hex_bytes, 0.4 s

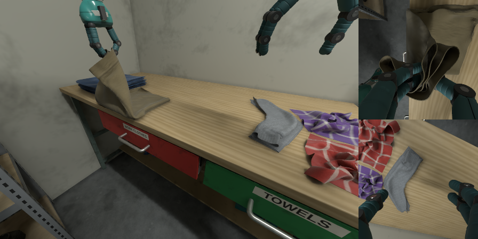R 231 1 298, 3 98 17, -99 0 17, 99, tips 0 -59 145, 12 58 147, -12 57 147. L -249 35 501, 2 100 4, 56 -4 82, 0, tips 0 17 145, 12 2 146, -12 1 146. Base. Head 35 30. Camera 1061, 0 50 87, 100 0 0

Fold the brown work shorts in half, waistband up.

8008008008008008003638008008008008008008008008008018AE82487E7F97FFFFF800800800800800800800800800800800800800800
